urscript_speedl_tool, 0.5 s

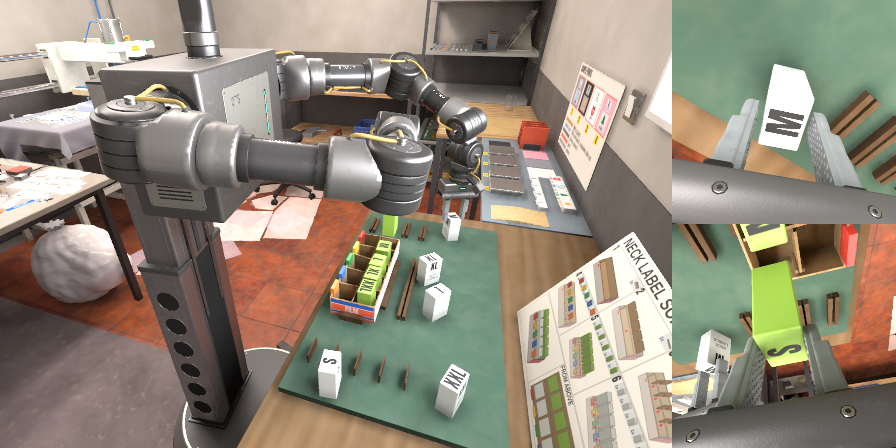R 145 472 870, 16 88 44, -94 0 33, 33. L 357 558 979, 0 100 0, -100 0 -9, 42. Base. Camera 648, -1 51 86, 100 1 0

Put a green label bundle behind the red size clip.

speedl(in_tool([0.052, 0.001, 0.094, 0.00, 0.00, 0.00]), a=5) # right
rq_move(200) # right
speedl(in_tool([0.000, 0.000, 0.000, 0.00, 0.00, 0.00]), a=5) # left
rq_move(157) # left
set_base([0.000, 0.000, 0.000])
